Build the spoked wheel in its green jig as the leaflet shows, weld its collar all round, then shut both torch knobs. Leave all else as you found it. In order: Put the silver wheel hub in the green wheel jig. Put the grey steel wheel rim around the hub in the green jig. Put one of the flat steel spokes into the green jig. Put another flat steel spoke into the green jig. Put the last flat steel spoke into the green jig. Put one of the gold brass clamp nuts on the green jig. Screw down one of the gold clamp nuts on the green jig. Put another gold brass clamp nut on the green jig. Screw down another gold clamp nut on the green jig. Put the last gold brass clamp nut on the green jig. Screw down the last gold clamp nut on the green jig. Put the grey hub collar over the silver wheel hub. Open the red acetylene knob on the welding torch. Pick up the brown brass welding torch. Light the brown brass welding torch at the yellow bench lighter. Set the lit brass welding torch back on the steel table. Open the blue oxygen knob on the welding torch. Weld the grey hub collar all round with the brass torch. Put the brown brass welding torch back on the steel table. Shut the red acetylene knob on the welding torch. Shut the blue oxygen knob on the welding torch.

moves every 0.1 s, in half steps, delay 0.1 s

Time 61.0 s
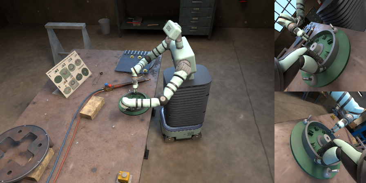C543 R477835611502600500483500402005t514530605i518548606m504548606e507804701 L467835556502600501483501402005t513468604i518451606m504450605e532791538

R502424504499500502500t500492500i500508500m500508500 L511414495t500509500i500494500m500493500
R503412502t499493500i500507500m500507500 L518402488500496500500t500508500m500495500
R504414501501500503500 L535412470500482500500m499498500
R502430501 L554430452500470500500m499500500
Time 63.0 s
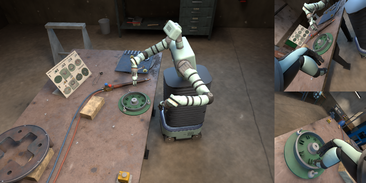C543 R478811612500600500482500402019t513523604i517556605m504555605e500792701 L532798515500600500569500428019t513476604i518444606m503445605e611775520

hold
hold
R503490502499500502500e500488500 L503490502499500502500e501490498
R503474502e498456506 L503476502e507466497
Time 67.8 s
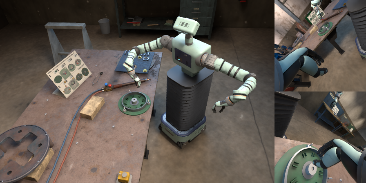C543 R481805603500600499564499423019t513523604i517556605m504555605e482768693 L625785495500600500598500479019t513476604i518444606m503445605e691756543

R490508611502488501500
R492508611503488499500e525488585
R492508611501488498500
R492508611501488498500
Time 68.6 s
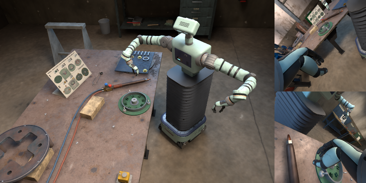C543 R477809652500600499577500436019t513523604i517556605m504555605e496756728 L625785495500600500598500479019t513476604i518444606m503445605e691756543

R495508610503488499500
R500508611503488499500
R504508612500488500500
R512508610500488500500e539452531
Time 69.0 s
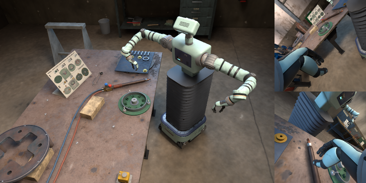C543 R476811676500600499582499442019t513523604i517556605m504555605e504744738 L624785495500600500598500479019t513476604i518444606m503445605e691756543

R521508608503488499500e546478536
R531506608503486499500e554498542
R536506607503488499500
R539506606503488499500
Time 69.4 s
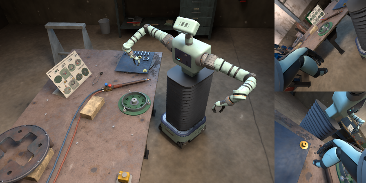C543 R481813700500600499587500451019t513523604i517556605m504555605e517743747 L624785495500600500598500479019t513476604i518444606m503445605e691756543

R542504606503488499500
R543504604503488499500
R543506604501488498500
R543506604501488498500e564518524
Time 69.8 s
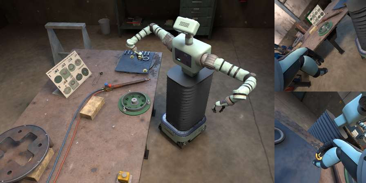C543 R490815723499600499591500458019t513523604i517556605m504555605e532745755 L625785495500600500598500479019t513476604i518444606m503445605e691756543

R543506604503488499500e561518520
R541506603503488499500e553510514
R541506603503488499500
R542506601503488499500
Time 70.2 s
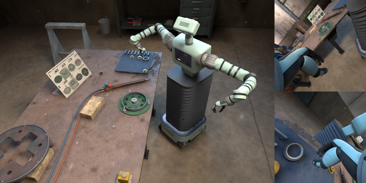C543 R500816745500600499594500467019t513523604i517556605m504555605e544748758 L625785496500600500598500479019t513476604i518444606m503445605e691756543

R540504597503488499500
R535504584503490499500
R529504571503492499500
R524504557501494498500
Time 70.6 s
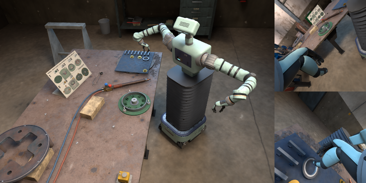C543 R508818765500600499597500475019t513523604i517556605m504555605e551750759 L625785496500600500598500479019t513476604i518444606m503445605e691756543

R518504544501496498500
R515506532
R510506524502498501500
R505504513
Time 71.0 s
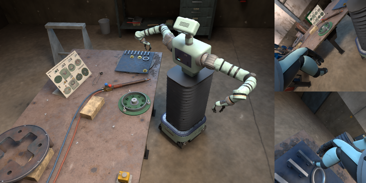C543 R512819774500600499597499477019t513523604i517556605m504555605e553752759 L625785496500600500598500479019t513476604i518444606m503445605e691756543

R502500504
hold
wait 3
R498498499
R499500497
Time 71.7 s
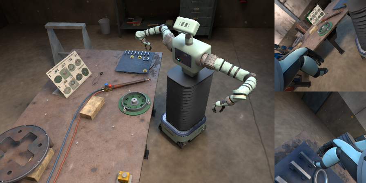C543 R512820775500600500597500478019t513523604i517556605m504555605e553753759 L625785496500600500598500479019t513476604i518444606m503445605e691756543

R499498497
hold
R500498500
hold
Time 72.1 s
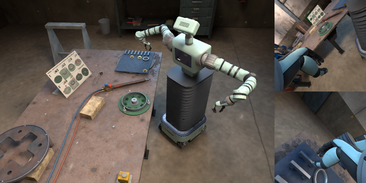C543 R512820775500600500597500478019t513523604i517556605m504555605e553753759 L625785496500600500598500479019t513476604i518444606m503445605e691756543

R502510501
R506532499
R506544499503500499500
R503544499
